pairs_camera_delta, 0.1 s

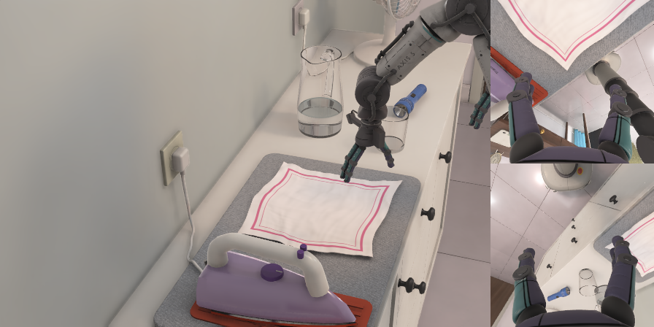R 505 -93 1463, 4 84 54, -92 24 -31, 83, tips 0 -50 96, 8 49 97, -8 49 97. L 232 11 1364, 4 84 54, 92 -24 31, 83, tips 0 50 96, 8 -49 97, -8 -49 97. Camera 1760, -4 -84 -54

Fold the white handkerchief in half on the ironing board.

R: position x=+1 y=+18 z=+12 | L: position x=+1 y=+18 z=+12 rotation rx=+0.0 ry=+0.0 rz=-0.1
